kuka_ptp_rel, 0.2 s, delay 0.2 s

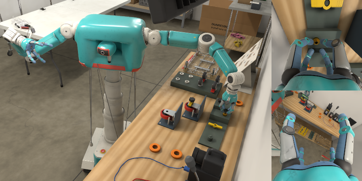R joints 11 54 30 118 -55 88 -108, 342 -319 349, 21 92 -33, 91 -31 -29, 126, tips 0 -73 123, 72 0 123, 0 72 123, -72 0 123. L joints 20 95 -44 61 -71 70 -93, 308 744 88, 0 -1 -100, 43 -90 1, 29, tips 0 22 123, 21 0 123, 0 -21 123, -20 0 123. Torso joints 457. Base. Camera 1575 377 1012, -82 -11 -56, -15 99 3

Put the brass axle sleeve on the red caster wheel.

L: PTP_REL {A1 0.08, A2 -0.16, A3 -0.03, A4 -0.15, A5 -0.10, A6 0.01, A7 -0.03}
L: GRIP(30.8)
